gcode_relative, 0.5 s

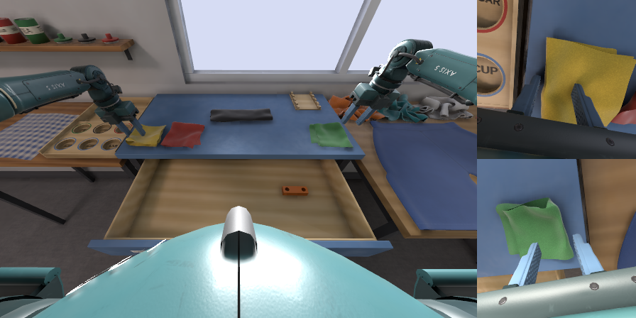R 583 -404 878, 8 11 -99, 1 -99 -11, 47. L 586 398 818, 6 -12 -99, -3 -99 12, 46. Base. Head 0 49. Camera 107 0 1212, 66 0 -75, 0 -100 0

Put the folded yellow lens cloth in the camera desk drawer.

T2 G91 G1 X0.9 Y-1.3 Z-6.7
